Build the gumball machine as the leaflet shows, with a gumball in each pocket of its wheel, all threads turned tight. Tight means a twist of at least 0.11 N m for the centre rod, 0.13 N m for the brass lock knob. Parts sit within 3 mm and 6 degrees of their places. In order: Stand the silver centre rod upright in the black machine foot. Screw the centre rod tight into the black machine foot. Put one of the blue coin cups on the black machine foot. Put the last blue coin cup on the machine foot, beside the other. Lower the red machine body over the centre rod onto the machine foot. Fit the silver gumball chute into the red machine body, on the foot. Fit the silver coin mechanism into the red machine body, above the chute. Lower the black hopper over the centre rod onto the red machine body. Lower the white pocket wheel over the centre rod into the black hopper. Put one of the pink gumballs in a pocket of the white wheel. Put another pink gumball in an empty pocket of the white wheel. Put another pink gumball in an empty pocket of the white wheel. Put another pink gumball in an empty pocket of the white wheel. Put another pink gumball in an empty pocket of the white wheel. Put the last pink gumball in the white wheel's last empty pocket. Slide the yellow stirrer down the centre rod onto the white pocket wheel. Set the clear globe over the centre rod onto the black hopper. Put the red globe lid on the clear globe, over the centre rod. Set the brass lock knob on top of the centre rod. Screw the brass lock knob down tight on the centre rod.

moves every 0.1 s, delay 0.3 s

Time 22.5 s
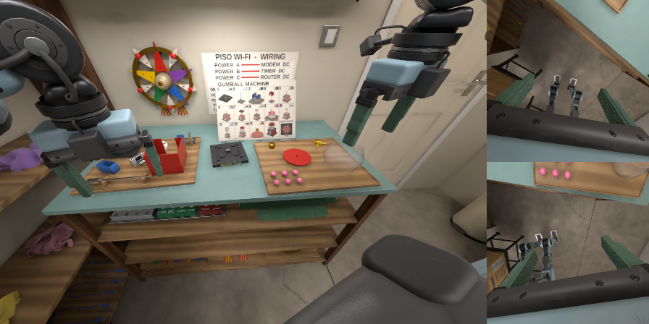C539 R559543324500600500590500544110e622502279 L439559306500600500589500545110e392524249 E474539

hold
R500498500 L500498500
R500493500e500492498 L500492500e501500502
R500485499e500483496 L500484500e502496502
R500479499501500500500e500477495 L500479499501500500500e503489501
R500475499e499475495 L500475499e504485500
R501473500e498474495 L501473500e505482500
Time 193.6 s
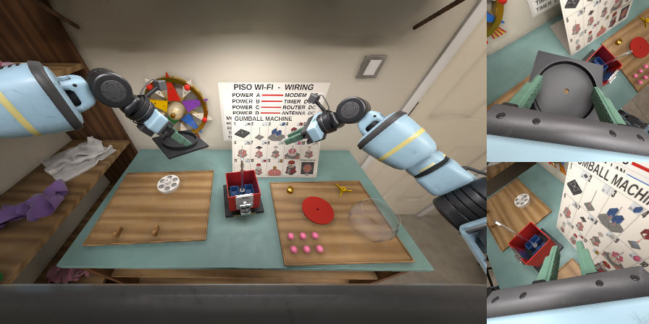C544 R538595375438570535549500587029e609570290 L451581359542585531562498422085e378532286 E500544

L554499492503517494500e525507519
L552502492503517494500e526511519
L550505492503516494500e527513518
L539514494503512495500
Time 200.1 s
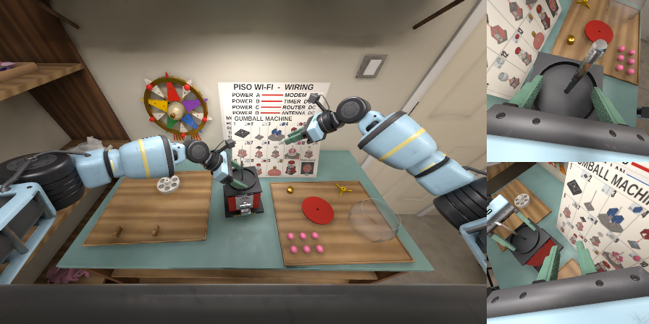C544 R538594375438570535549500587029e609570290 L496623353568572511515500401084e400563301 E500544

L500504500
L500504500
L500504500
L500504499
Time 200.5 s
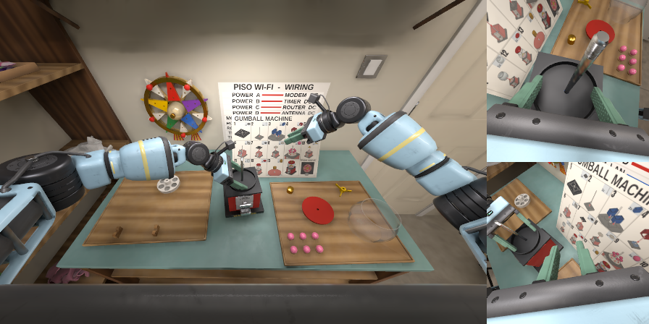C544 R538594375438570535549500587029e609570290 L496624353568572512516501401084e400564301 E500544

L500503500
hold
hold
hold
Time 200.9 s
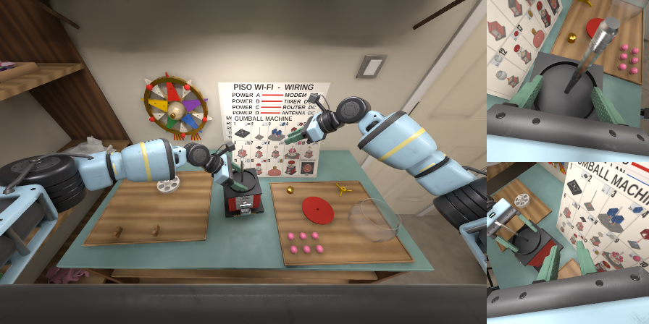C544 R538594375438570535549500587029e609570290 L496625353568572512516501401084e401565301 E500544

L499502500501500500490
L499502500501500500490
L499502500500500500490
L500502501500500501496
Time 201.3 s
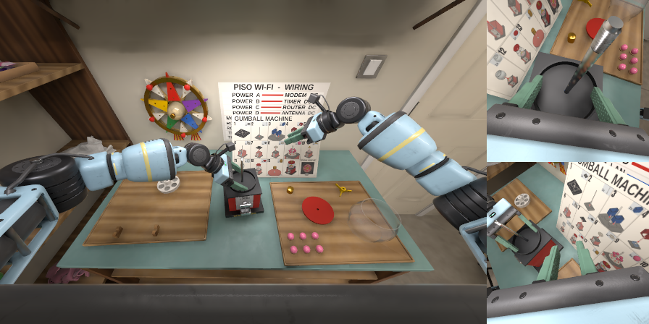C544 R538594375438570535549500587029e609570290 L496625353568572512516501401078e401565301 E500544

hold
hold
L500502500501500500500
hold
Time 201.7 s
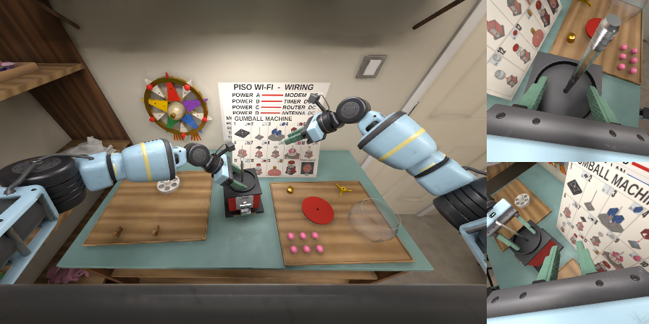C544 R538594375438570535549500587029e609570290 L496625353568572511516501401071e401565301 E500544

hold
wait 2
L497490500e497489501
L493479500500499501497
L482477502500496501500
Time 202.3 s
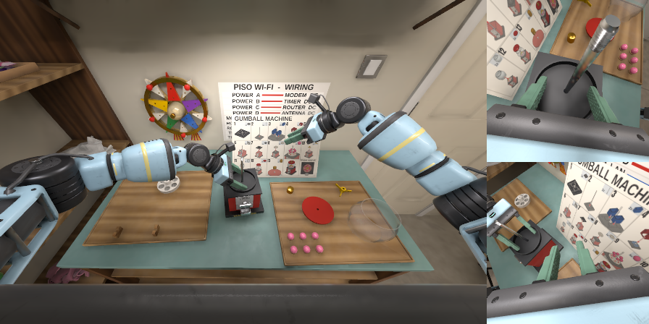C544 R538594375438570535549500587029e609570290 L496625353568572512516501401071e401565301 E500544

L468488503499494501493
L457500507499490502500
L451508510499488502489e473494485
L450512511498487502500e475495484
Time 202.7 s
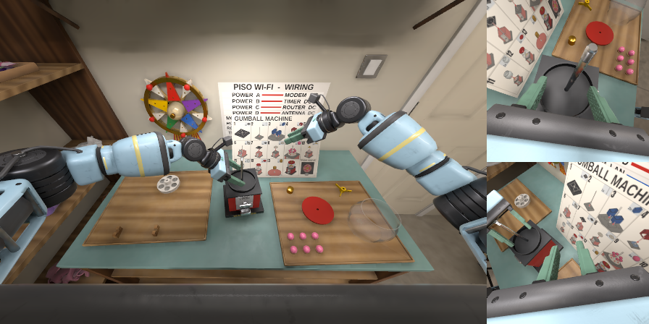C544 R538594375438570535549500587029e609570290 L490618354567573514520501402071e394559299 E500544

L449513511498486502497e477498483
L449513511499487502500e478499483
L448514510499487502497
L449513511499486502500
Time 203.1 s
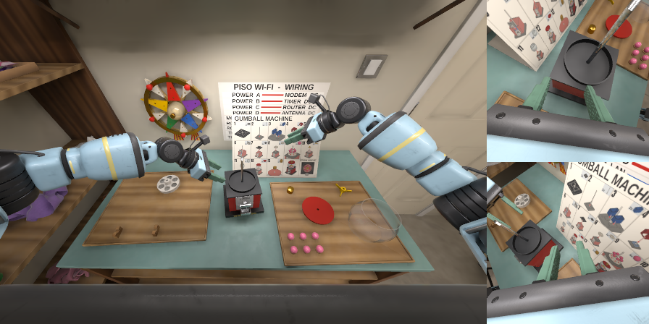C544 R538594375438570535549500587029e609570290 L469621357561575524537500407057e383557291 E500544

L449512511499486501497
L449513510500486501500e485501484
L449512510500486500500e487501485
L449512511500487500500e488503485
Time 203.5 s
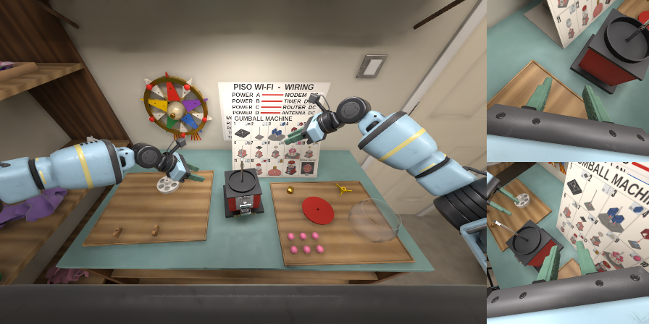C544 R538594375438570535549500587029e609570290 L446627362553577535556500417051e374558284 E500544

L449513511501487500496e490505487
L451512510501487500500e491505489
L455509509501488500500e493504490
L467508506500491499500e496504494
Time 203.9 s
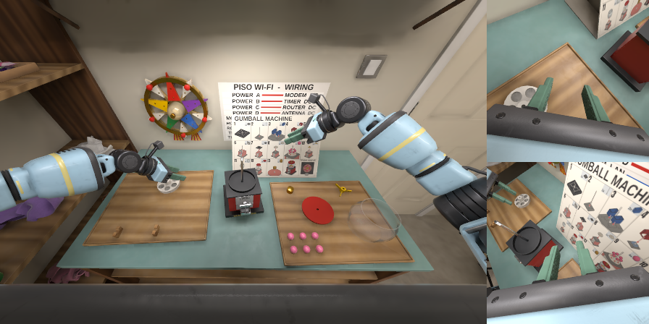C544 R538595375438570535549500587029e609570290 L421633367543577546573500432047e369559277 E500544

L479504505501494500500
L490504502500497500500
L497501501500499500500
L500500500
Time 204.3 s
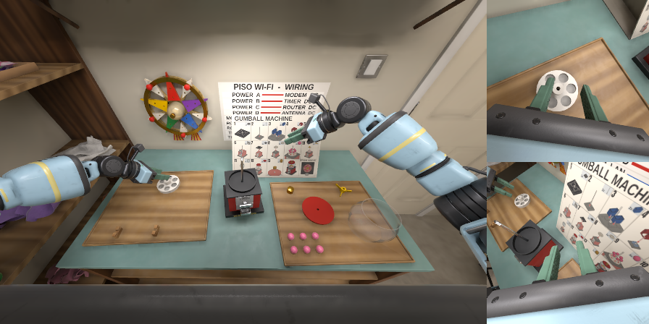C544 R538594375438570535549500587029e609570290 L407636369538576552581500442047e367560274 E500544

hold
L501501500
L503509503
L504518506
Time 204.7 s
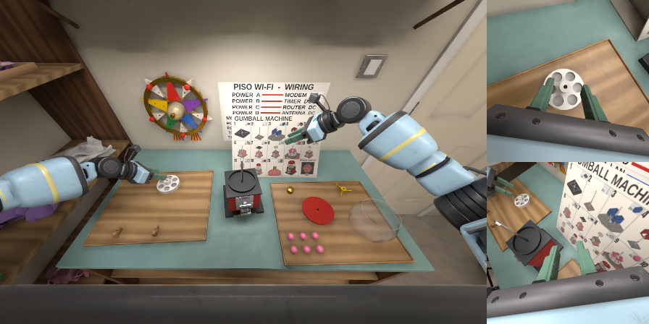C544 R538594375438570535549500587029e609570290 L405637369536576553582500443047e367560274 E500544

L505526507
L504528507
L503524504500501500500
L501515501
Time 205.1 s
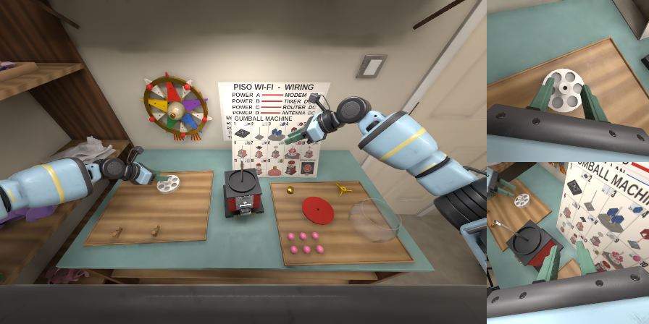C544 R538594375438570535549500587029e609570290 L406642371536576553582500443047e370565277 E500544

L500507500
hold
hold
L500500499500500500460
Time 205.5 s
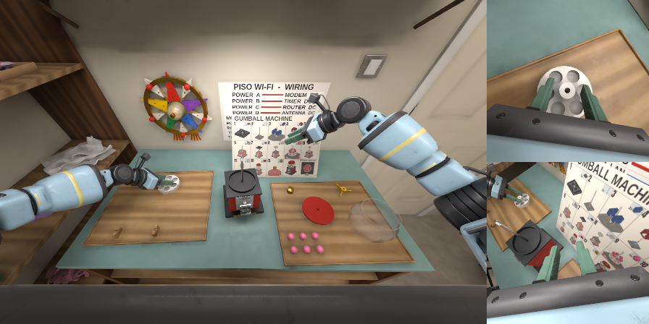C544 R538594375438570535549500587029e609570290 L407651372537577553582500443047e373571278 E500544

L500500500500500500460
L499500500500500500460
L500500500500500500470
hold
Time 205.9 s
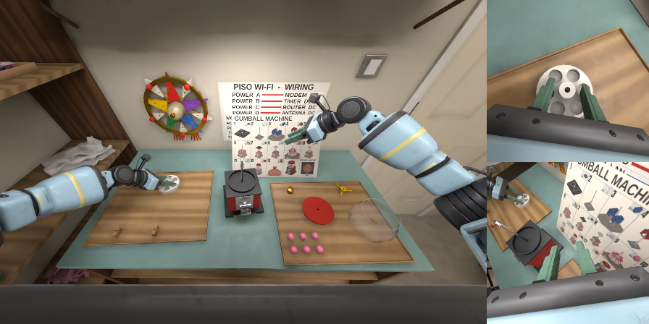C544 R538594375438570535549500587029e609570290 L407651372537577553582500443030e373571278 E500544

hold
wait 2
L500493500
L501485500
L507474499500502501500e494480500
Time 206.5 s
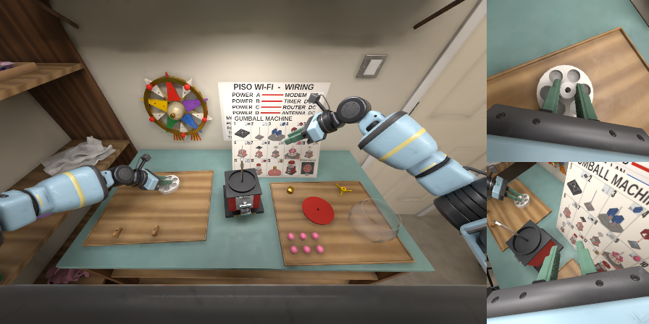C544 R538594375438570535549500587029e609570290 L407651372537577553582500443025e373571278 E500544

L515466496499505501500e494475500
L522459495499508501500e495475500
L527459493498510501500
L529459493498510501500
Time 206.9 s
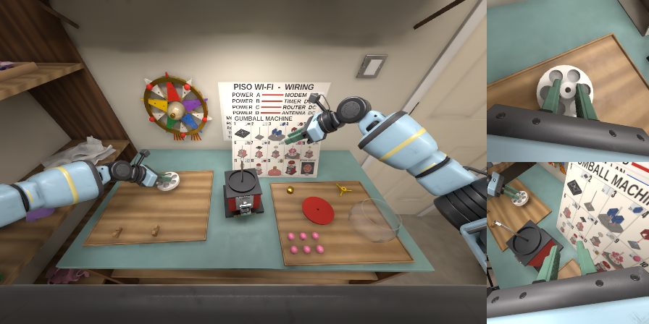C544 R539594375438570535549500587029e609570290 L411641372538577551580501440025e371563278 E500544

L529458493499510501500
L529457494499510501500
L529457493499510501500e503480506
L530457493499510501500
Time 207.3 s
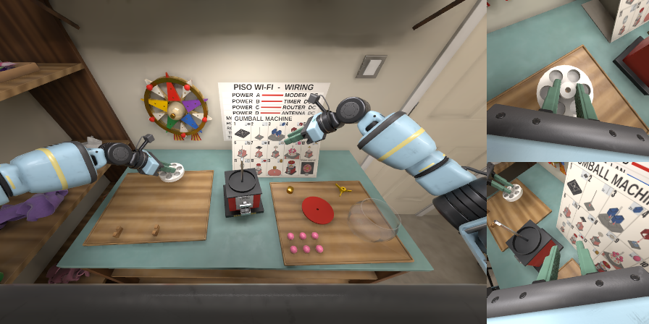C544 R538595375438570535549500587029e609570290 L423623369544579544570501429025e370555279 E500544

L529457493499510502500
L529457493499510502500
L529458493498510501500
L530460493498511501500e513482512
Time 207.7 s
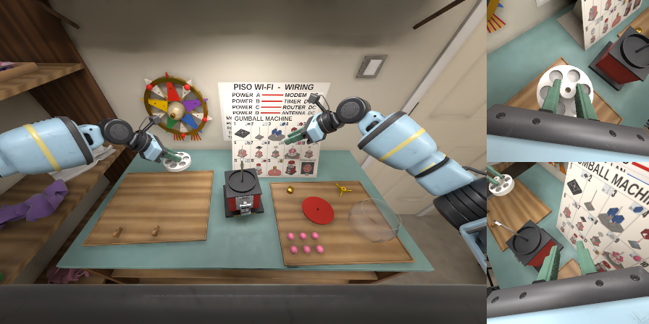C544 R538594375438570535549500587029e609570290 L437601366548580535557501418025e371546281 E500544

L531462493499511501500e515481512
L536470491499513500500e517486514
L541478490500514499500
L546491489500516499500
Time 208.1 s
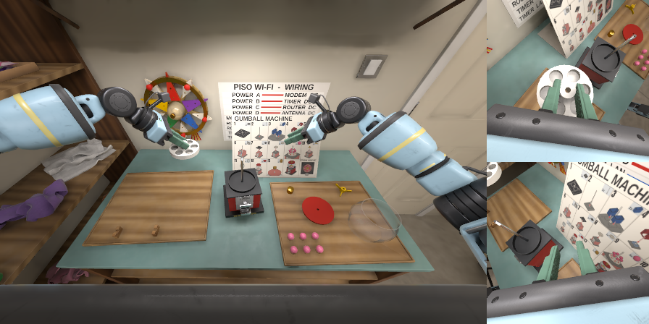C544 R538594375438570535549500587029e609570290 L449586363551582526545500411025e377539286 E500544

L550495489500517498500
L551499488500517497500e529504520
L551500488501517496500e530504519
L550502488501517495500e532507518
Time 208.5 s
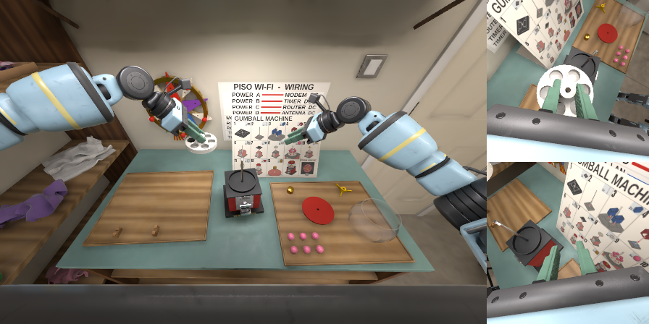C544 R538594375438570535549500587029e609570290 L469580359557581512522499403025e387538294 E500544

L547507489501516495500e531512517
L535513492501512496500e524514512
L520522495500507498500e514515507
L509514498
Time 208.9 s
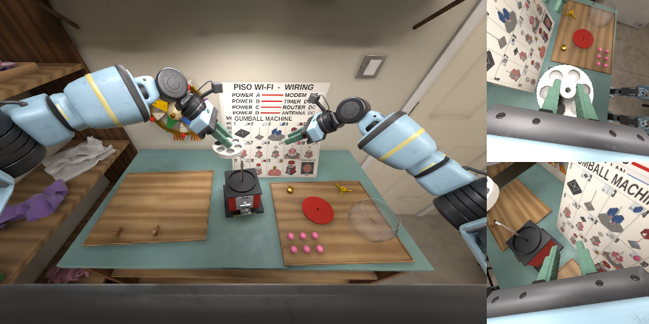C544 R538594375438570535549500587029e609570290 L492582353564577496494500400025e400541302 E500544

hold
hold
hold
hold
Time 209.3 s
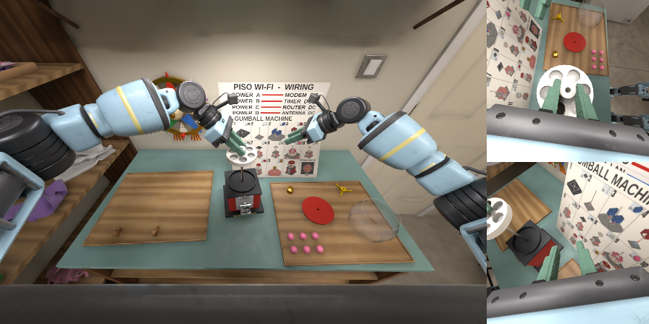C544 R538594375438570535549500587029e609570290 L496587353565576494491500400025e404545304 E500544

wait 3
L500500500500501500500
L500501501
L500503501
L500503500
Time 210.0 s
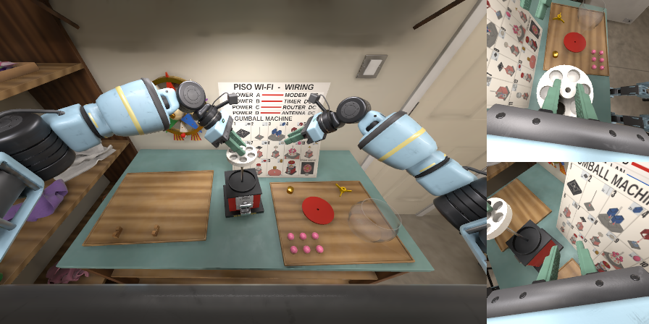C544 R538594375438570535549500587029e609570290 L496587353565576494490500400025e404545304 E500544

L500504500
L500505500
L500505500
L500504500
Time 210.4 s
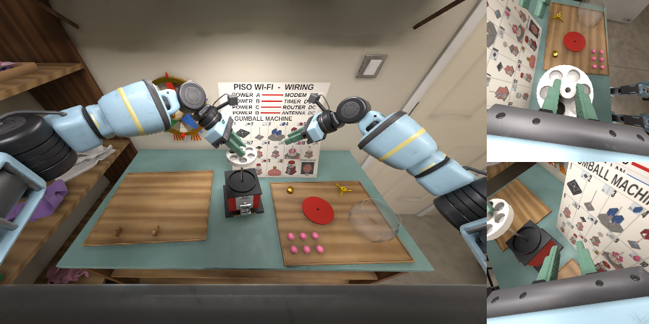C544 R538594375438570535549500587029e609570290 L496588353565576493490500401025e404546304 E500544

hold
hold
hold
L500506500
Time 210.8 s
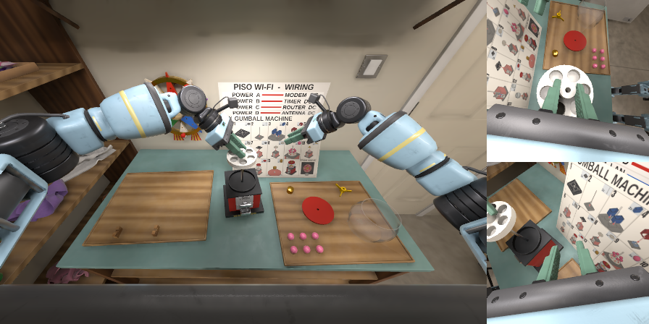C544 R538594375438570535549500587029e609570290 L496590353565576493490500401025e404547304 E500544

L500512500
L500522500500500499500
L500531500
L500534500e501516500
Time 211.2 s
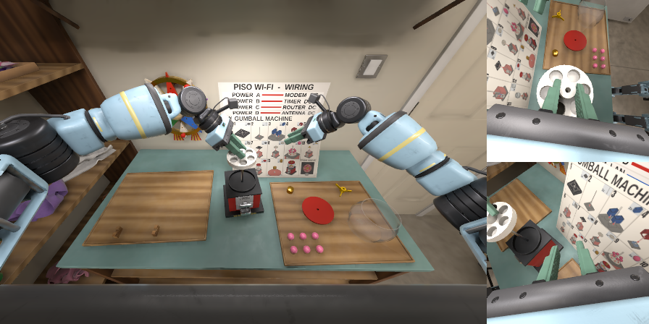C544 R538594375438570535549500587029e609570290 L496593353565576493490500401025e405548304 E500544

L500534500e503514500
L500533500
L500530500
L500522500
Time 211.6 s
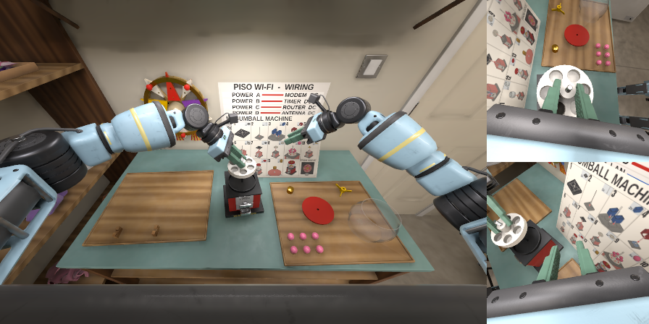C544 R538594375438570535549500587029e609570290 L496607353565575493490500401025e405555304 E500544

L500513500
L500505501
hold
hold
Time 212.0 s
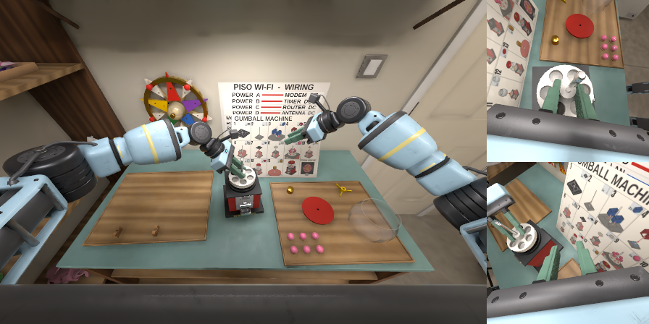C544 R538594375438570535549500587029e609570290 L496617353565576493490500401025e406561304 E500544

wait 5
L499501501
L499504501
L500507501
L500509501
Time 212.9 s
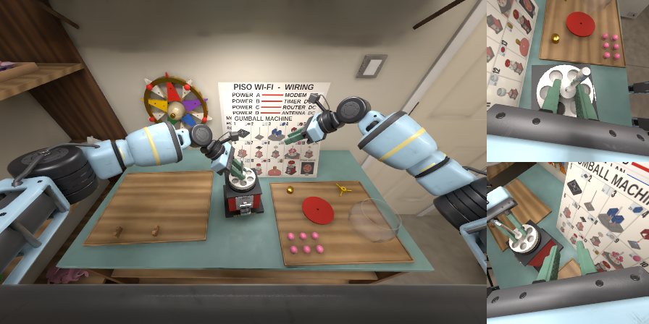C544 R538594375438570535549500587029e609570290 L496617353565576493490500401025e407562304 E500544

L500508500
L500505500
hold
hold
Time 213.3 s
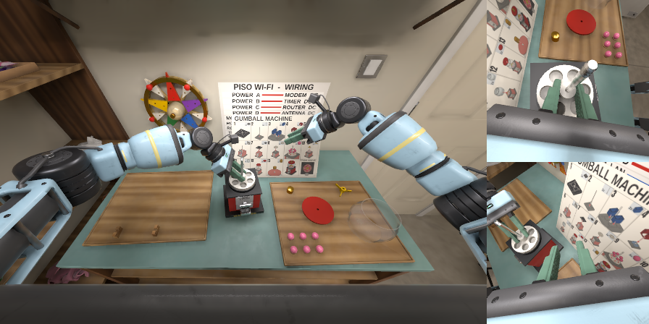C544 R538594375438570535549500587029e609570290 L496621353565576493490500401025e407564304 E500544

L500501501500500501511
hold
hold
hold
hold
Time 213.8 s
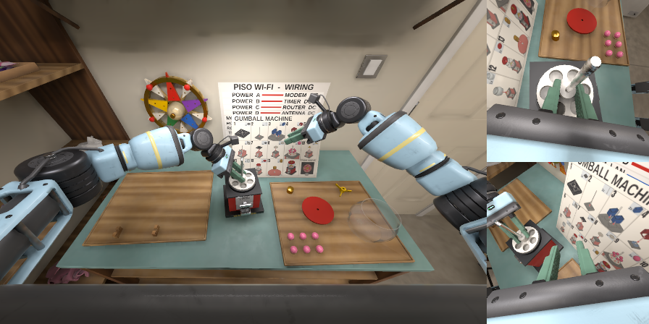C544 R538594375438570535549500587029e609570290 L496621353564576493490500401025e408564304 E500544

hold
L500500499
hold
hold
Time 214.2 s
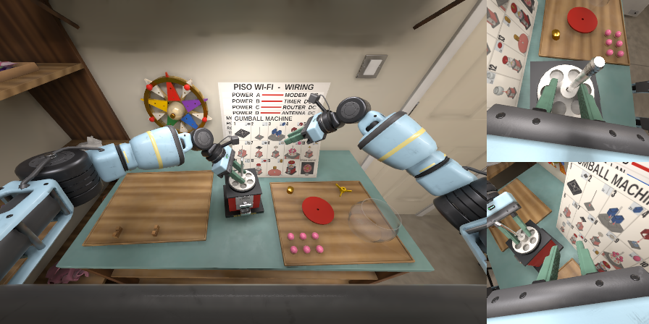C544 R538594375438570535549500587029e609570290 L496621353564576493490500401036e408564304 E500544

hold
R500505494499499498500 L498487500e496490500
R500511486498499495503 L493473501e491483500
R500519474497498491500 L482465506501496499500e481480496
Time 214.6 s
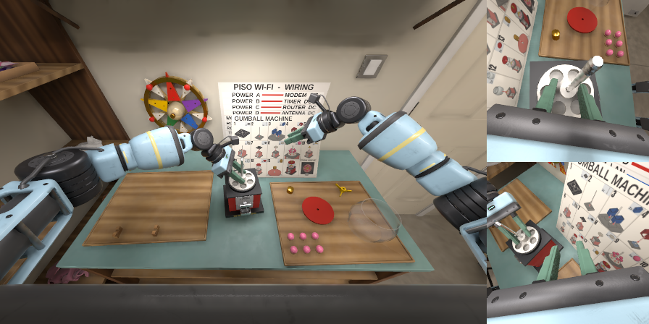C544 R538594375438570535549500587029e609570290 L496621353564576493490500401036e407564304 E500544

R500527464495496487500 L470466511500491499497e473481491
R500530459495496484500 L462466516500487499500e470481488
R500533456494496483500 L458468518500486499500e470483486
R501534455494495484500 L457470518500485498500e470485484
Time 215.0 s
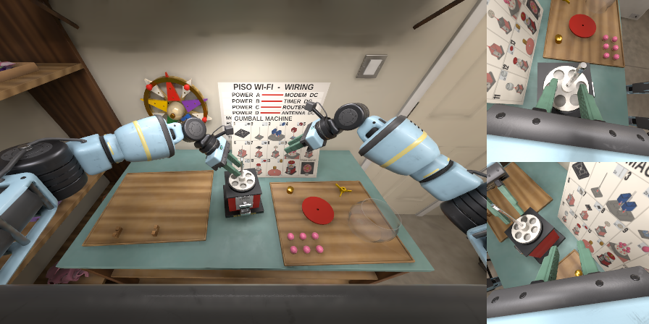C544 R538603363449581528545498589032e612570287 L486606356566576500499501400033e400556302 E500544

R502532456494495484503 L457469519501485497497e472486483
R502532456493495484500 L458470518501485497500e476488483
R501532456492495484503 L461472516500487496500e480490485
R501532455492495484500 L471479513500490497500
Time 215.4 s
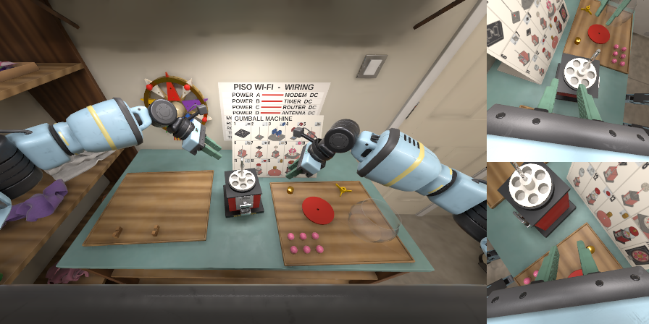C544 R539618343469593518538495592035e615571284 L467592364566573516522501402030e387549295 E500544

R501531456493495484500 L481489509500494499500
R502529458493495485500 L492493504500497499500
R502527461493495486500 L498498501
R501520471495497490500
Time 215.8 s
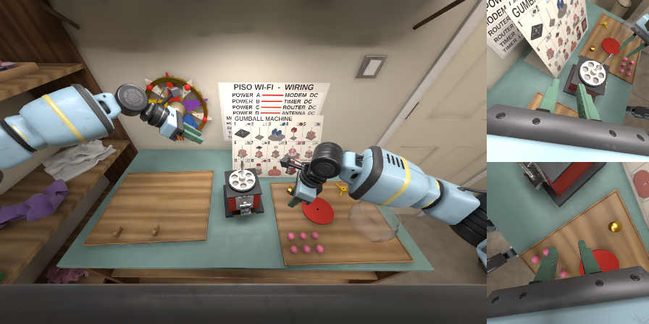C544 R539630326488599507531497595036e614574285 L457585369566571524534500406030e380546290 E500544

R500512482497498494500
R500505491498499497500 L500500500
hold
R500500500
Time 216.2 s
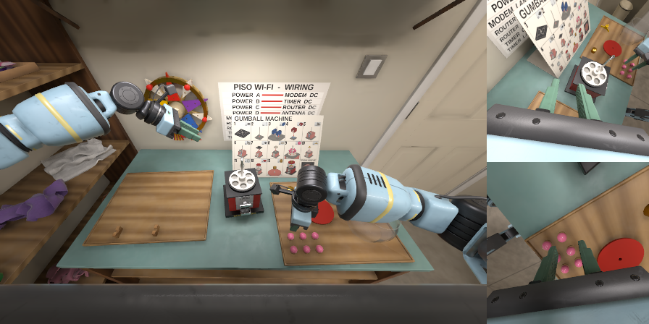C544 R540639312504600499525500597036e610578286 L456585369567570525535500406030e380546290 E500544

hold
R500501500
R500506500
R500512499
R500522498
R499529497
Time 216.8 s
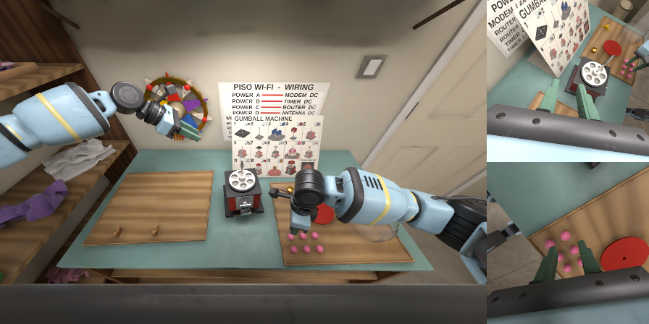C544 R540640312504600499525500597036e610579286 L456585369567570525535500406030e380546290 E500544

R499531498
R499527499
R500519499
R500511500500500500500
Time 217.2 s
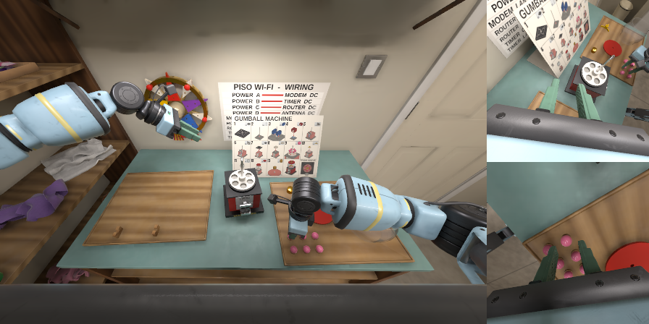C544 R539651311504600499525500597036e608584284 L456585369567570525535500406030e380546290 E500544

R500505501
hold
hold
R500500500500500500482
